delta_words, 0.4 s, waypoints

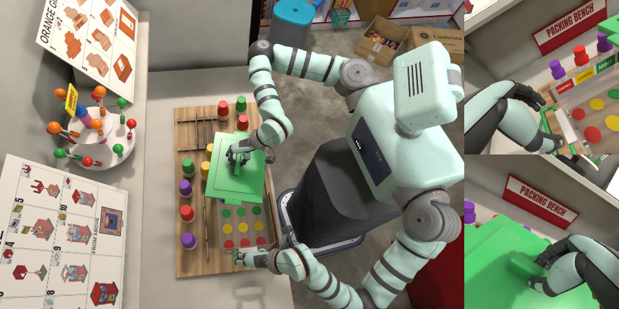R 32 901 410, -6 97 -24, -98 0 22, 13, tips 11 27 104, 19 52 105, 3 54 105. L 70 946 129, -6 96 29, 98 0 21, 50, tips 13 -8 104, 18 -71 105, 4 -71 106. Base. Camera 1109, 1 90 44, 100 -1 0

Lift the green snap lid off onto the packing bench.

R left 14 down 1 away 98 cw 13 close 13t504517494i499491497m500493497 L right 0 open 1t501500500i500500500m500499500
